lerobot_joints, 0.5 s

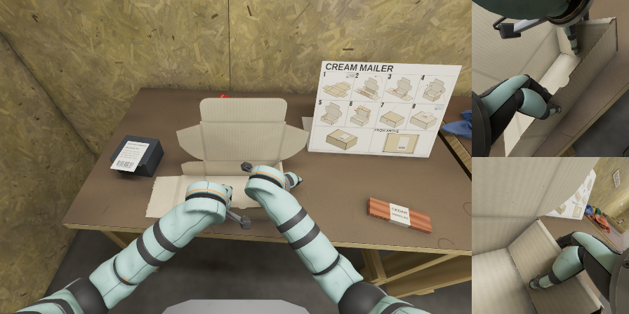R joints 24 4 -30 98 17 -131 140, 471 -135 818, 21 4 -98, 46 -89 6, 72, tips 15 -1 105, 18 87 105, 3 81 105. L joints 25 13 -42 115 41 -116 83, 392 28 836, -9 -1 -100, -98 15 9, 0, tips 14 -31 105, 18 -40 105, 5 -39 102. Torso joints 269. Base. Head 0 45. Camera 121 0 1392, 63 0 -77, 0 -100 0
{"right_j1.pos": 24.0, "right_j2.pos": 3.7, "right_j3.pos": -29.8, "right_j4.pos": 98.3, "right_j5.pos": 17.2, "right_j6.pos": -131.2, "right_j7.pos": 139.8, "right_grip.pos": 90, "right_thumb_x.pos": 14.7, "right_thumb_y.pos": -0.7, "right_thumb_z.pos": 105.1, "right_index_x.pos": 17.6, "right_index_y.pos": 87.5, "right_index_z.pos": 104.8, "right_middle_x.pos": 3.4, "right_middle_y.pos": 80.6, "right_middle_z.pos": 105.4, "left_j1.pos": 24.9, "left_j2.pos": 13.0, "left_j3.pos": -42.3, "left_j4.pos": 115.2, "left_j5.pos": 40.5, "left_j6.pos": -116.2, "left_j7.pos": 82.7, "left_grip.pos": 0, "left_thumb_x.pos": 14.0, "left_thumb_y.pos": -30.8, "left_thumb_z.pos": 104.5, "left_index_x.pos": 17.6, "left_index_y.pos": -40.3, "left_index_z.pos": 104.9, "left_middle_x.pos": 4.7, "left_middle_y.pos": -39.5, "left_middle_z.pos": 102.0, "t1.pos": 269.1, "forward.pos": 0.0, "left.pos": 0.0, "turn_left.pos": 0.0, "pan.pos": 0.1, "tilt.pos": 45.0}

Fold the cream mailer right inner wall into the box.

{"right_j1.pos": 23.4, "right_j2.pos": 0.2, "right_j3.pos": -28.5, "right_j4.pos": 95.5, "right_j5.pos": 14.9, "right_j6.pos": -135.1, "right_j7.pos": 145.6, "right_grip.pos": 87, "right_thumb_x.pos": 12.5, "right_thumb_y.pos": -2.8, "right_thumb_z.pos": 104.7, "right_index_x.pos": 17.9, "right_index_y.pos": 88.1, "right_index_z.pos": 104.9, "right_middle_x.pos": 3.5, "right_middle_y.pos": 71.0, "right_middle_z.pos": 105.4, "left_j1.pos": 24.8, "left_j2.pos": 13.7, "left_j3.pos": -43.0, "left_j4.pos": 114.3, "left_j5.pos": 39.8, "left_j6.pos": -114.4, "left_j7.pos": 82.3, "left_grip.pos": 0, "left_thumb_x.pos": 16.9, "left_thumb_y.pos": -63.8, "left_thumb_z.pos": 86.5, "left_index_x.pos": 14.9, "left_index_y.pos": -19.1, "left_index_z.pos": 92.3, "left_middle_x.pos": 4.3, "left_middle_y.pos": -34.9, "left_middle_z.pos": 99.1, "t1.pos": 269.1, "forward.pos": 0.0, "left.pos": 0.0, "turn_left.pos": 0.0, "pan.pos": 0.1, "tilt.pos": 45.0}
